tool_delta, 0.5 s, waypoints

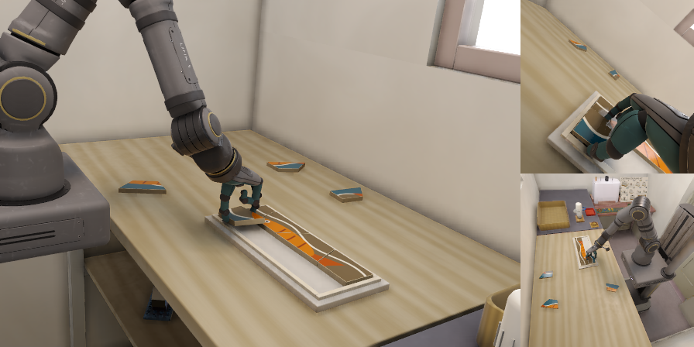R -2 397 928, -1 99 17, 83 -9 55, 31, tips 12 7 105, 13 64 105, 5 38 53. Base. Camera 431, 3 33 95, 100 -8 0

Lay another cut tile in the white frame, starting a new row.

R500500500500500500503t500497500i500503500m500500500 B500500500
